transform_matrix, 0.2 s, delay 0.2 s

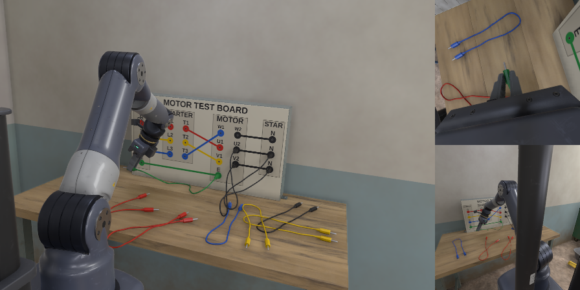R 583 201 99, 0 50 -86, 100 0 0, 12. Base. Camera -459 -458 503, 92 30 -25, 32 -94 5
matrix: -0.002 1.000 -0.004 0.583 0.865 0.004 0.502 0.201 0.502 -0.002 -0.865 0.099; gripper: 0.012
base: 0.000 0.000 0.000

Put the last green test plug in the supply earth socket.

matrix: 0.254 0.955 0.152 0.601 0.826 -0.296 0.481 0.221 0.504 0.004 -0.864 0.106; gripper: 0.000
